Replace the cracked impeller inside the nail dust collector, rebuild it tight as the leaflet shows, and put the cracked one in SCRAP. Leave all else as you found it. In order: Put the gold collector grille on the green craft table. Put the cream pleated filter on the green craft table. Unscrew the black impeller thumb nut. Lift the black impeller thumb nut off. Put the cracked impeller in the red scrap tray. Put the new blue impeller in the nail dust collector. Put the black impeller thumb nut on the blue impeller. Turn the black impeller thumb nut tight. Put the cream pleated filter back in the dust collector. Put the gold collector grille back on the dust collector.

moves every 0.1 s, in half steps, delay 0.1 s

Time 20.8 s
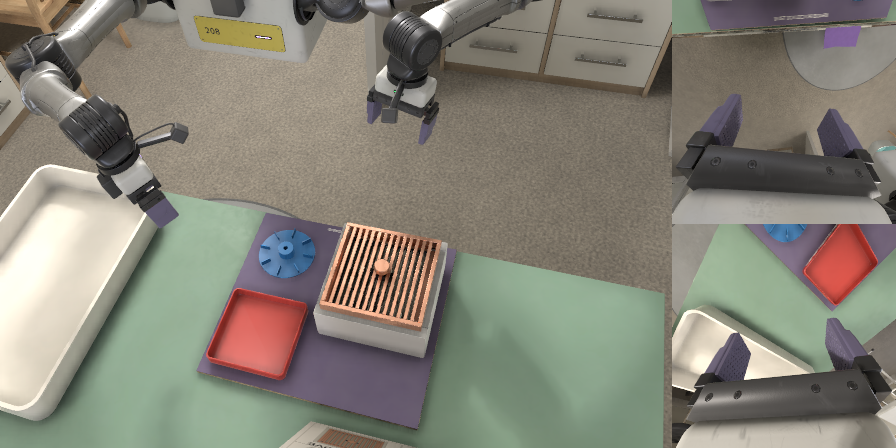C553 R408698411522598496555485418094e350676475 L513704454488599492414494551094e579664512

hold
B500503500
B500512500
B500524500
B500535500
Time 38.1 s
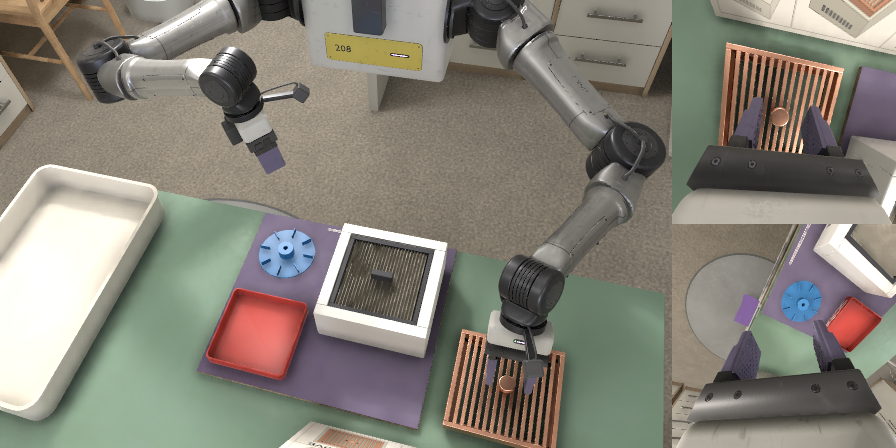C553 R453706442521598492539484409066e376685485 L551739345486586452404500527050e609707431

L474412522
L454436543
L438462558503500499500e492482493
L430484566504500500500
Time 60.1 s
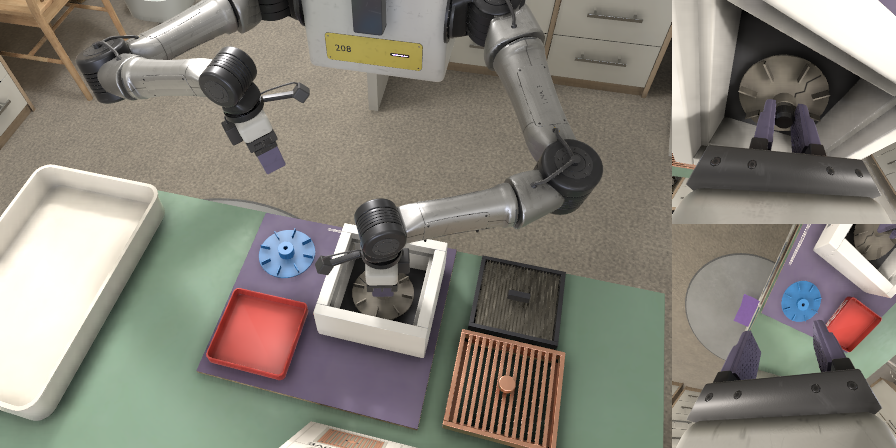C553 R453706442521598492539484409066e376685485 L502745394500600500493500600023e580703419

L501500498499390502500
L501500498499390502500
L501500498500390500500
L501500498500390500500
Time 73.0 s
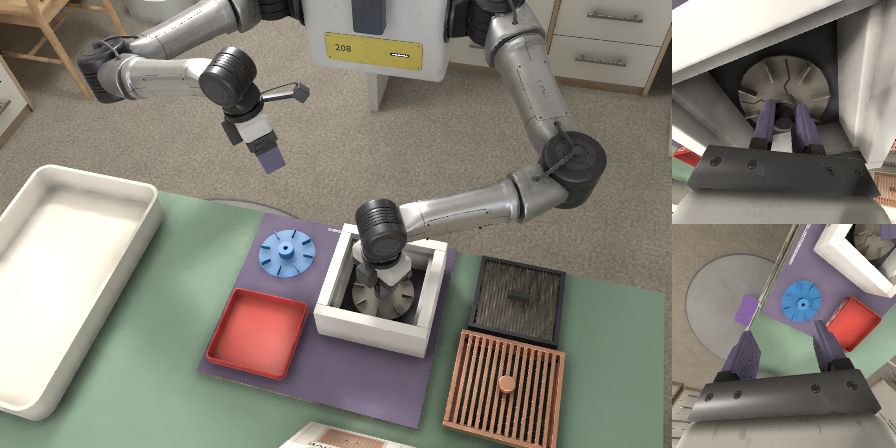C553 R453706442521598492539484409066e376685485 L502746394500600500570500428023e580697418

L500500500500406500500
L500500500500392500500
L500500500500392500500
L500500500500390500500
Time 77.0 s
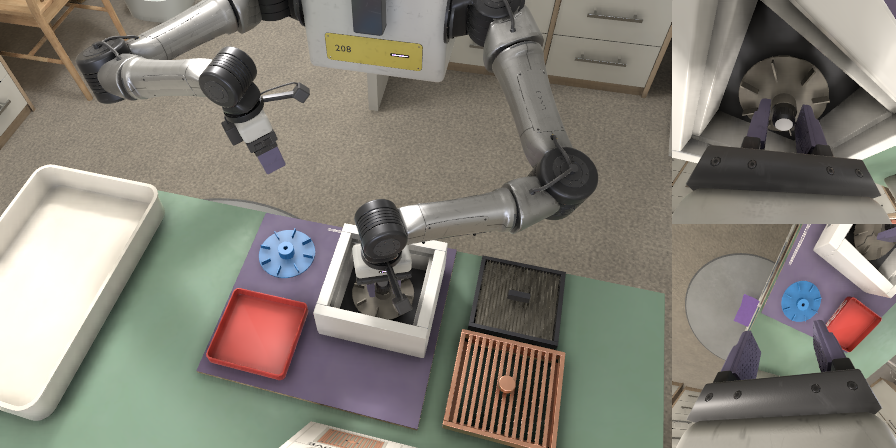C553 R453706442521598492539484409066e376685485 L502746394500600500400500499033e579708420

L500498500500610500500
L500500500500608500500
L500500500500608500500
L500500500500610500500
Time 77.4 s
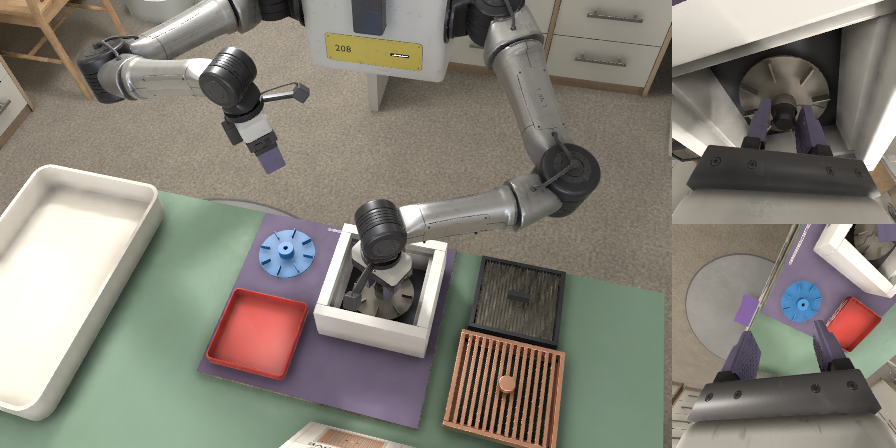C553 R453706442521598492539484409066e376685485 L502746394500600500432500573033e580705419

L500500500500610500500
L500500500500608500500
L500500500500610500500
L500498500500610500500
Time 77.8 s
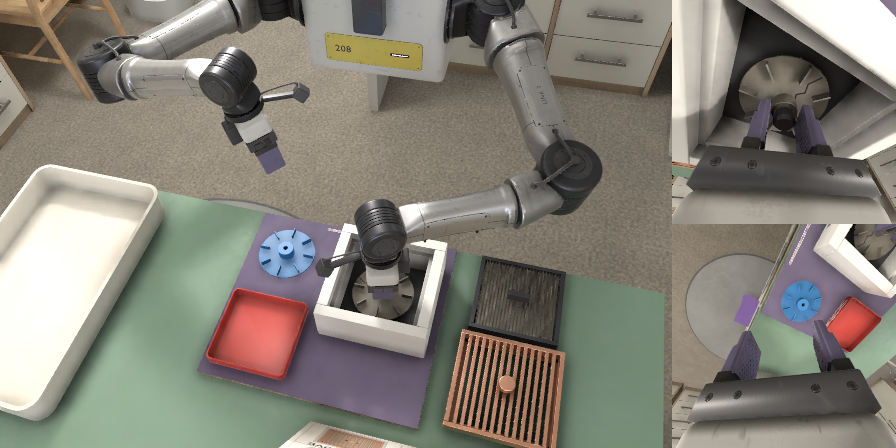C553 R453706442521598492539484409066e376685485 L502746394500600500509500600033e580703419

L502500501500610500500
L500500500500610500500
L500500500500608500500
L500500500500608500500
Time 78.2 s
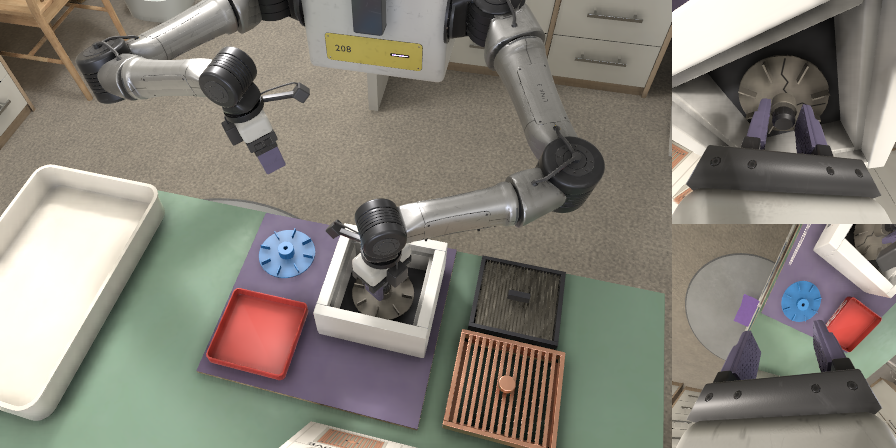C553 R453706442521598492539484409066e376685485 L502745394500600500580500559033e580701418

L501500498500610500500
L500500500500610500500
L500500500500610500500
L500500500500610500500
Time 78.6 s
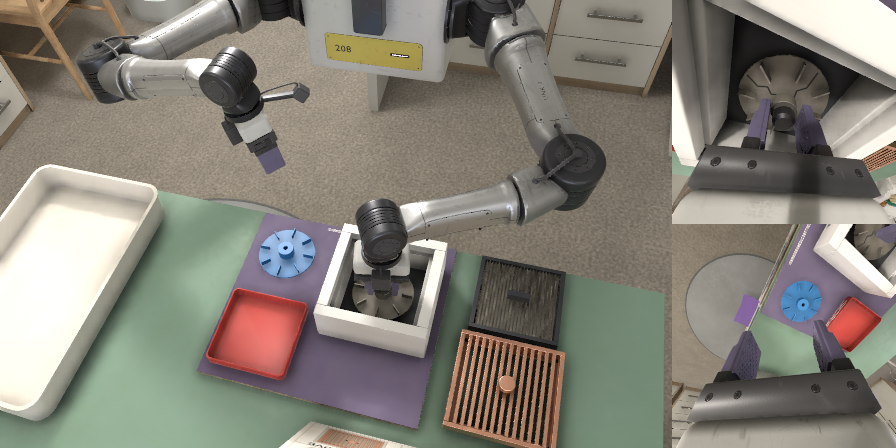C553 R453706442521598492539484409066e376685485 L502746394500600500598500480033e581699418

L500500500501602498500
L500500500501564498500
L500500500500522500500
L500500500
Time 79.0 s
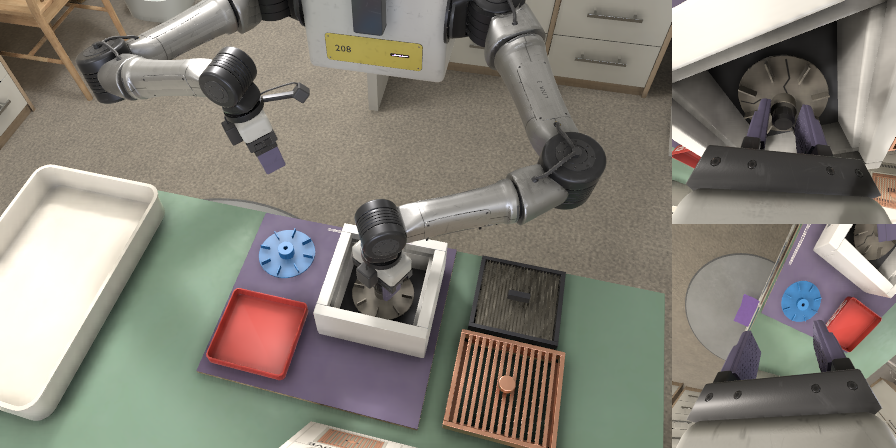C553 R453706442521598492539484409066e376685485 L502746394500600500570500428033e580698418

L500500500500500500467
Le498494499
hold
hold
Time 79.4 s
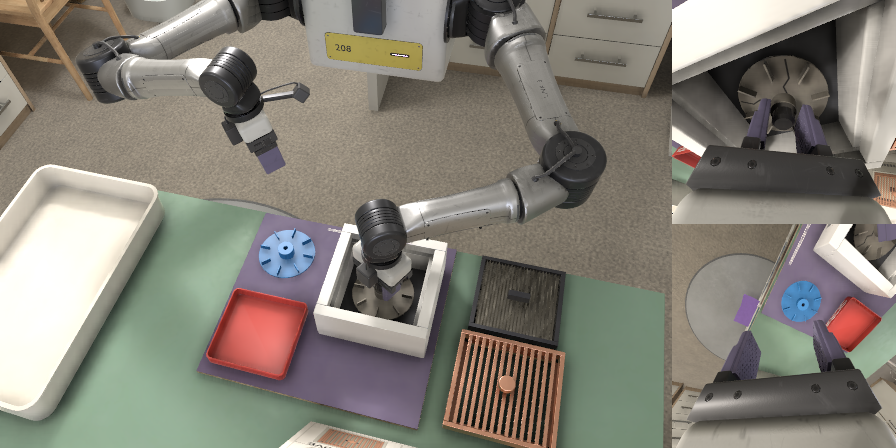C553 R453705442521598492539484409066e376685485 L502745394500600500570500428032e580697418

hold
hold
hold
hold
R500500500510544497500 L502496501
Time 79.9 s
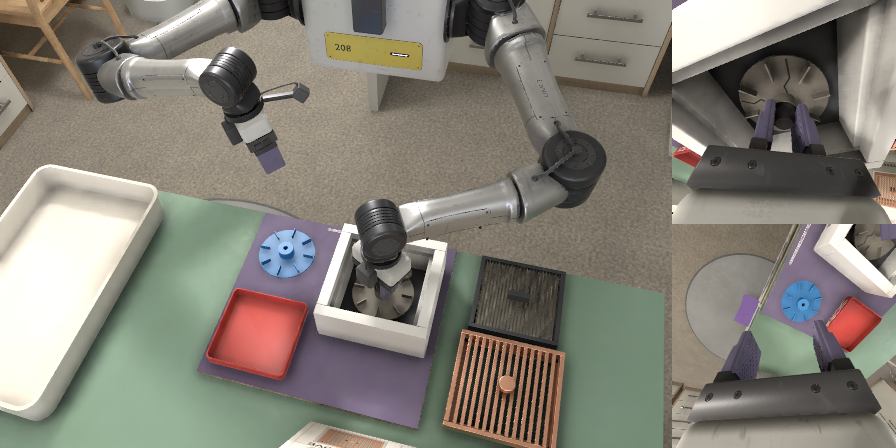C553 R453706442521598492539484409066e376685485 L502745394500600500570500428023e580697418

R500500500520590493500 L502494501500492500500
R500500500522606491500 L500492500500452500500
R500500500522606491500 L500492500500412500500
R500500500522606491500 L500492500500394500500
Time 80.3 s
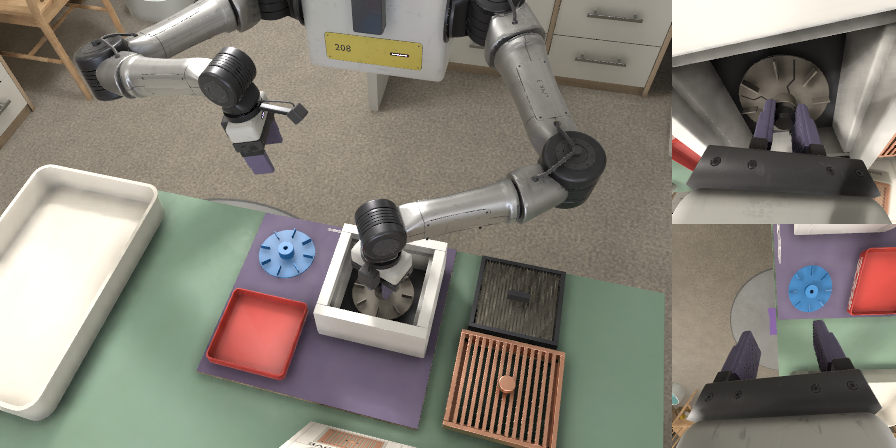C553 R453706442521598492476497403066e376684485 L502745394500600500585500448023e580697418

R501500498522606491500e499482504 L500492500500390500500
R503500499522608491500 L500492500500388500500
R500500500522600493500 L500492500500390500500
R500500500513560494500 L500492500500390500500
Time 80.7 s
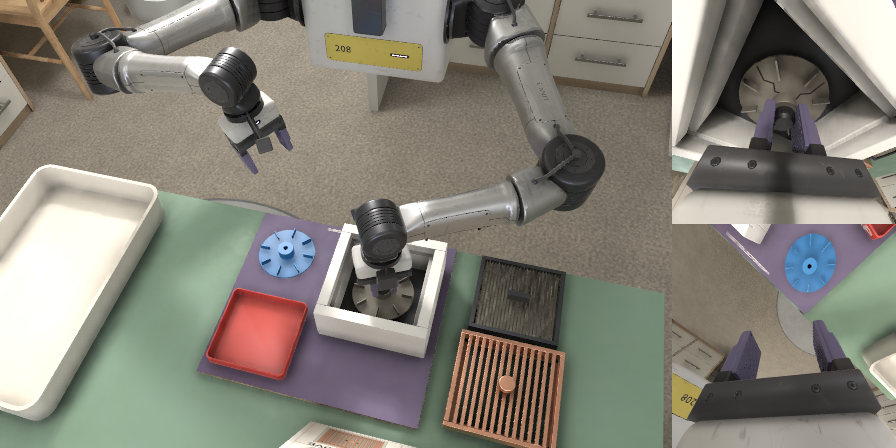C553 R453705442521598492414514451066e376681486 L502745394500600500596500528023e580699418

R500500500505520498500 L500492500500390500500
L500494500500392500500e502498501
L500494500499390502500
L500494500499390502500
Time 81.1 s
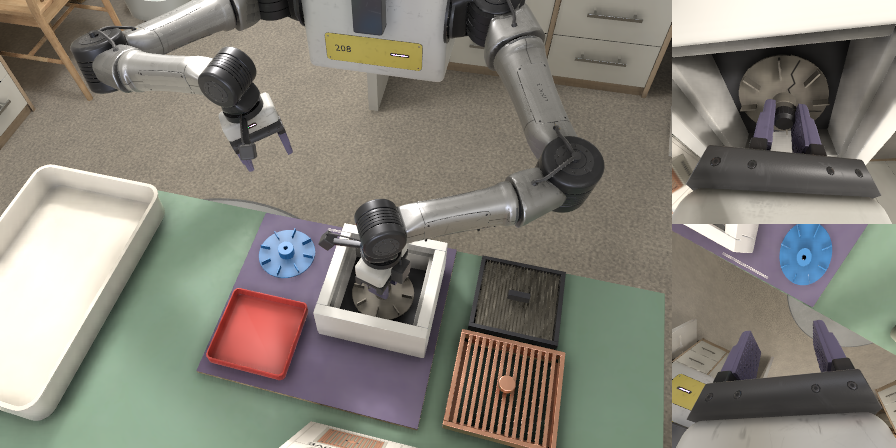C553 R453705442521598493407518468066e375680486 L502745394500600500544500590023e580700418

L500494500500390500500
L500494500500390500500
L500494500500390500500
L500494500500392500500
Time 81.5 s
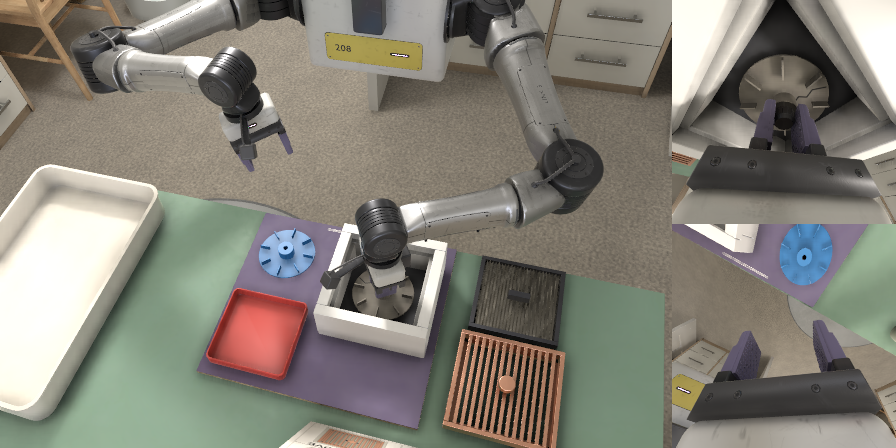C553 R453706442521598493407518467066e375680486 L502745394500600500462500592023e580702419

L501494498500392500500
L501494498500390500500
L501494498500390500500
L501494498500390500500
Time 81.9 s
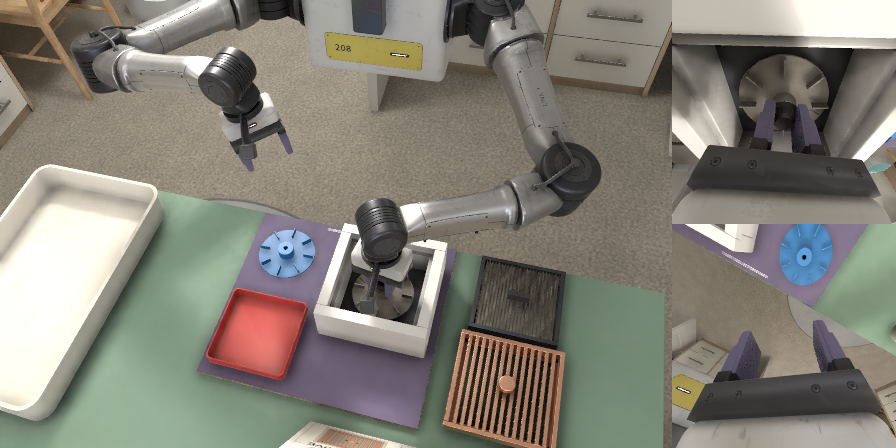C553 R453706442521598493407518467066e375680486 L502745394500600500406500534023e580705419

L501494498500390500500
L501494498500390500500
L501494498500390500500
L501494498500390500500
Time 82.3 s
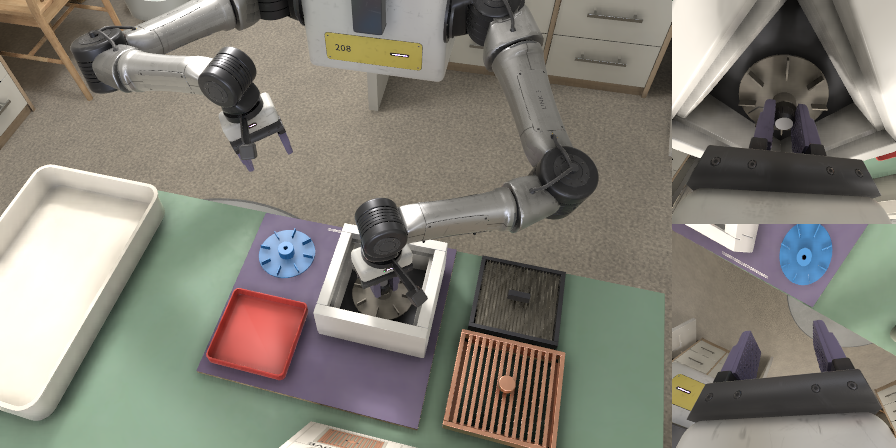C553 R453706442521598493407517467066e375680486 L502745394499600499412499453023e580708420

L500502500501392498500
L500502500501392498500
L500502500500398500500
L502502501500436500500
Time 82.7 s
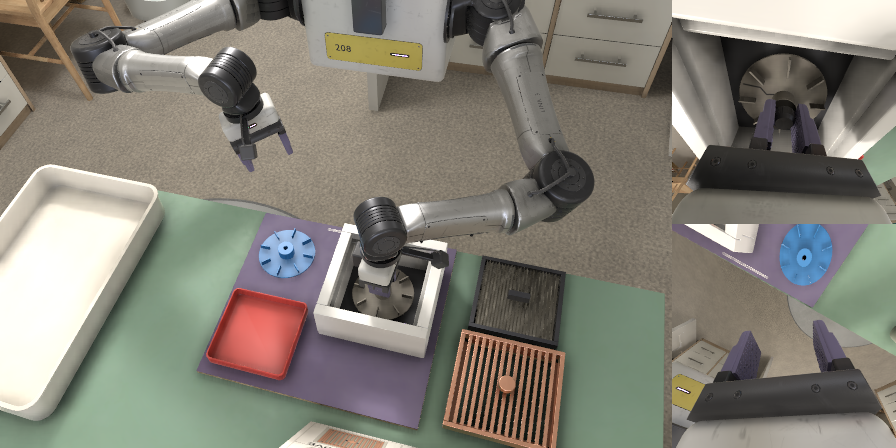C553 R453706442521598493407517467066e375680486 L502744394500600500475500403023e578711420

L500500500500478500500
L500500500
hold
L500498500
L500484500
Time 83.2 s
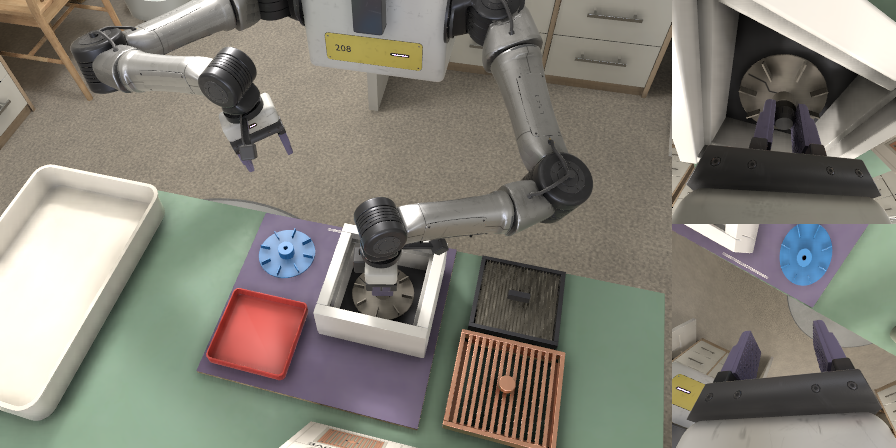C553 R453706442521598493407518467066e375680486 L502744394500600500494500400023e578712421

R503502497498502499488 L500464500
R519508479496504500500 L500440500e500460489
R538514461490506503500 L505424498e509434486
R555522444486508503500 L531420490494502500500e531432492
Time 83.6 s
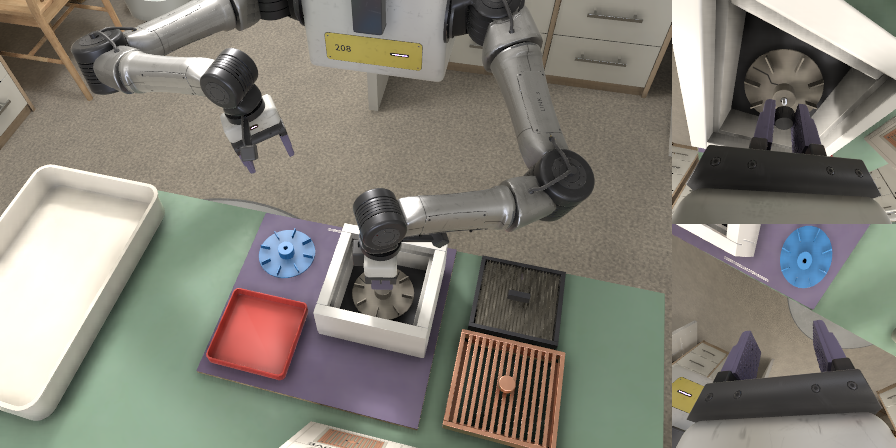C553 R454706440521597491407517468066e377680484 L502737394500600500493500400023e578708419

R568526434484512503500 L561430485489506500500e559434503
R574528429483512504500 L586454481485508499500e580452515
R574530429481512504500 L600476478482510497500e595472527
R572530429481512504500 L605488478480510497500e594486533
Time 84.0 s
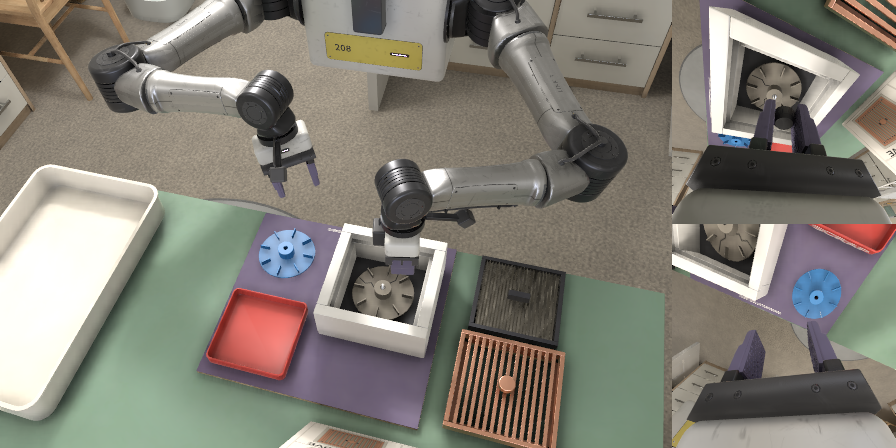C553 R468712426517596479404511474054e389681472 L514722391500600492490492401023e590694420

R570528428481512504500 L605486476478510496500
R570526428481512504500 L605484476480510497500
R572526427482512502500 L605484476479510499500
R572526427481514504500 L605488476479510499500
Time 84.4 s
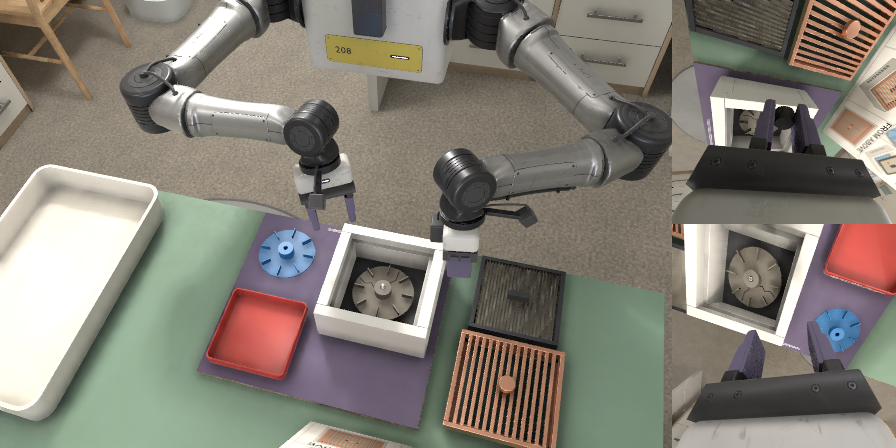C553 R484718410511593465402505482054e405684460 L537719386501597476482477404023e610691428

R569528430481514504500 L601488476480510497500
R562536438482510502500 L582488482482508497500
R550544448486508503500 L558490488487506500500
R528540470491506501500 L528496494
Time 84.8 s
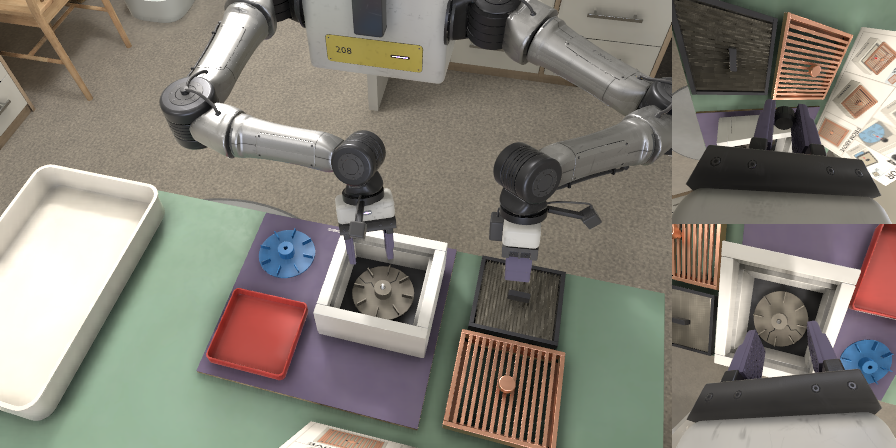C553 R499725395505588453400501491054e423687453 L559716381500592462475463411023e626691440

R508534490 L508500497498500499500
R497520497
hold
R500502500
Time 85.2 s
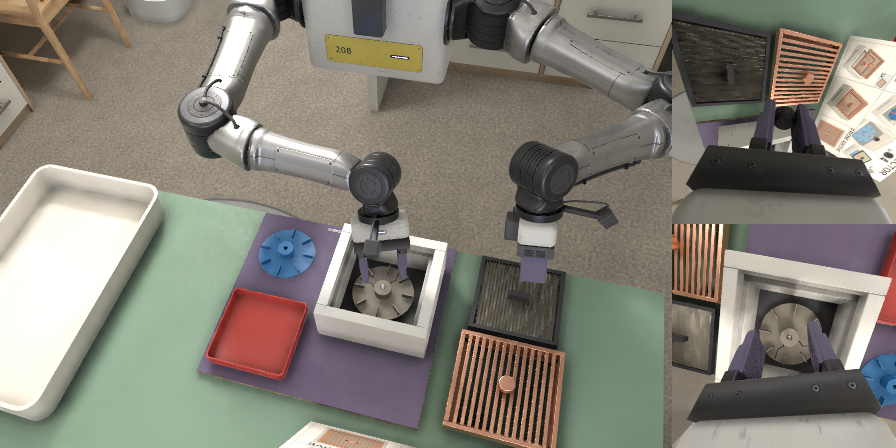C553 R502732391504586449400500493054e428691451 L562716380500591459473461412023e629691443

hold
hold
hold
hold
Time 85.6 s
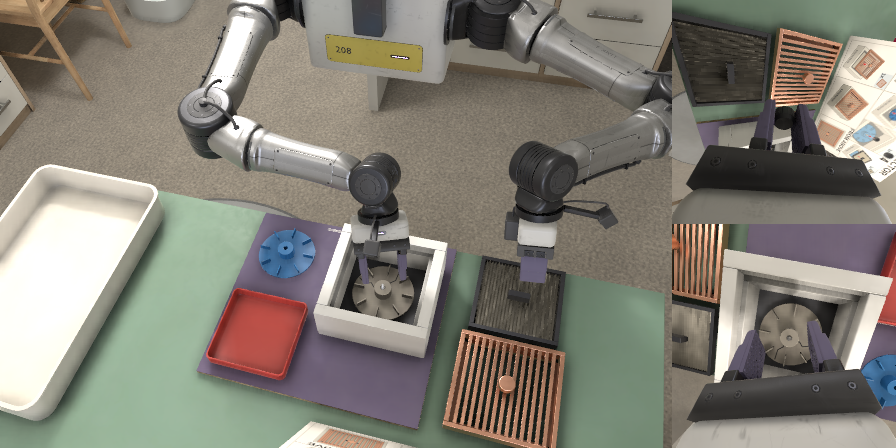C553 R503732391504586449400500493054e428691451 L563716380500591459473461412023e629691443

hold
R500524500500500500492
R498548499
R497556501
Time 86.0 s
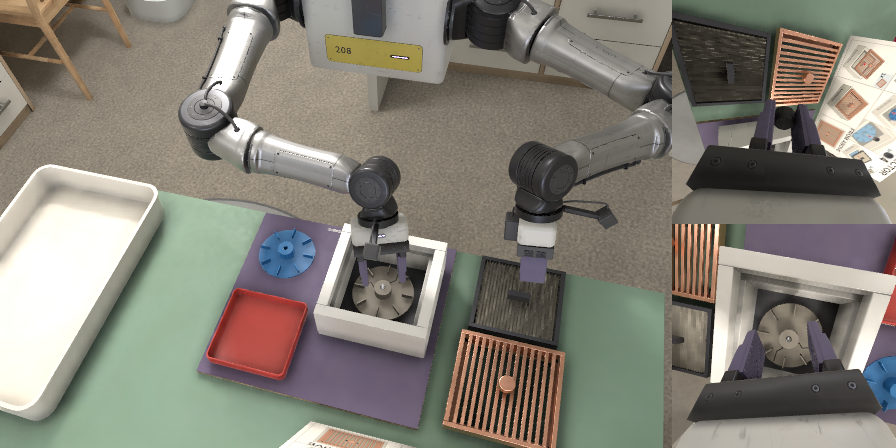C553 R502736391504586450400500493054e428693452 L562716380500591459473461412023e629691443

R499550502
R500542500
R500532500
R500518500
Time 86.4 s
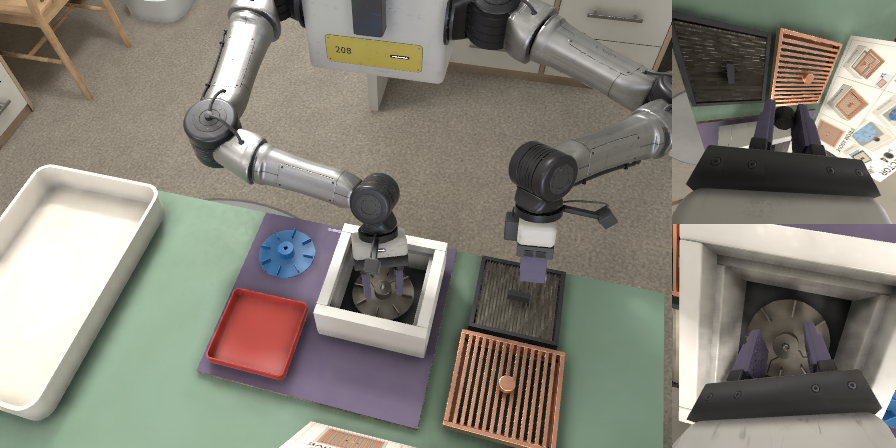C553 R502746391504586449400500493046e428699452 L562716380500591459473461412023e629691443

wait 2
R500500500500500500460
R500500500500500500460
R500500500500500500460
hold
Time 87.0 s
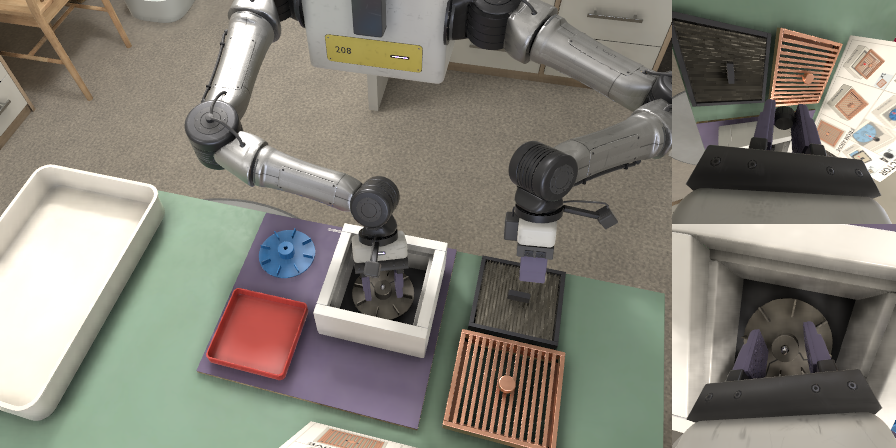C553 R502748391504586449400500493046e428700452 L562716380500591459473461412023e629691443

R500500500500500500464
hold
hold
hold
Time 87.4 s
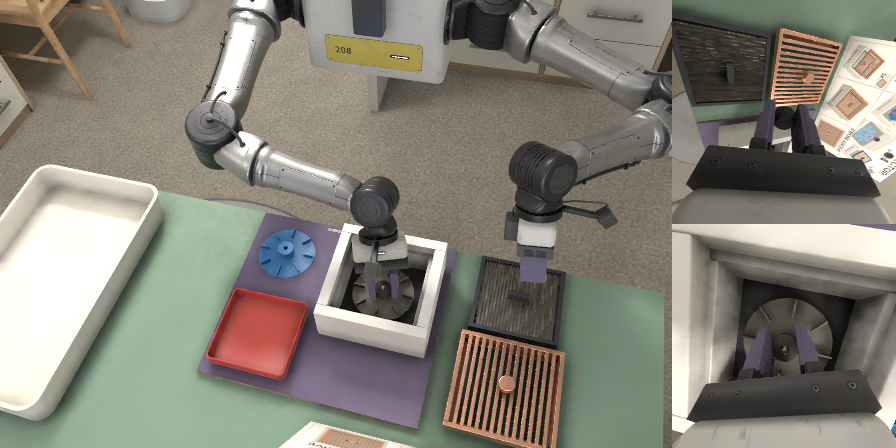C553 R502748391504586449400500493029e428700452 L562716380500591459473461412023e629691443

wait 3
R500484500
R500466500
R498458499
R498454499
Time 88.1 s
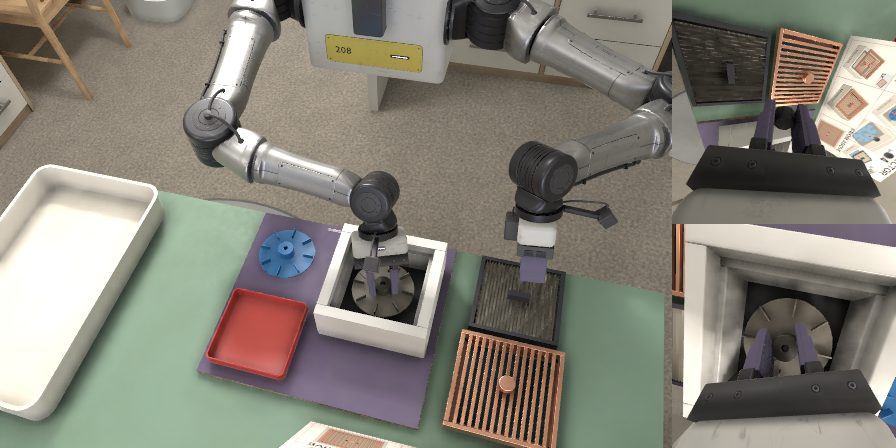C553 R502743391504586449400500493029e428698452 L562716380500591459473461412023e629691443

R496438499
R485424494
R453440484500502500500
R417468475500504500500
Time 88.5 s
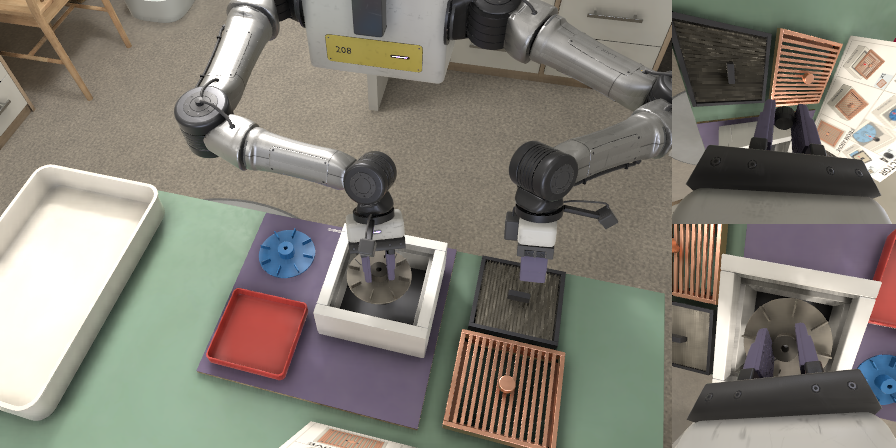C553 R500729390504586449400500493029e426691452 L563716380500591459473461412023e629691443

R401488473500506500500
R397498472500506500500 L499500502
R398500470500506500500e441496525
R398500470500506500500e448496523
